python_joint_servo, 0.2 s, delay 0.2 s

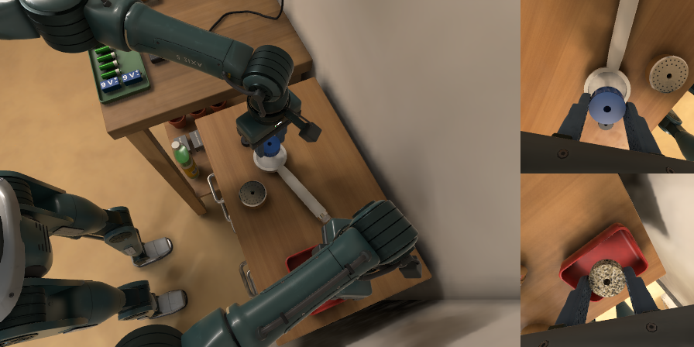R joints 65 21 -50 41 52 -106 -146, 566 -297 60, -26 -6 -96, -37 -92 16, 42. L joints 80 -10 -93 31 -94 82 148, 579 -28 75, -1 0 -100, -96 -27 1, 43. Torso joints 505. Base. Camera 472 -304 636, 11 37 -92, 92 -38 -5
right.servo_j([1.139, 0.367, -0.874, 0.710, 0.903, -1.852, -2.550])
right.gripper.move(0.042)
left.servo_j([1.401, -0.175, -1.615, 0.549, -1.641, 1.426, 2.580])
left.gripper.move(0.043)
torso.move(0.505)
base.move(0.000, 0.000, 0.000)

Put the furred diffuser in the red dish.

right.servo_j([1.128, 0.361, -0.877, 0.691, 0.898, -1.827, -2.558])
right.gripper.move(0.036)
left.servo_j([1.398, -0.177, -1.616, 0.545, -1.641, 1.424, 2.577])
left.gripper.move(0.036)
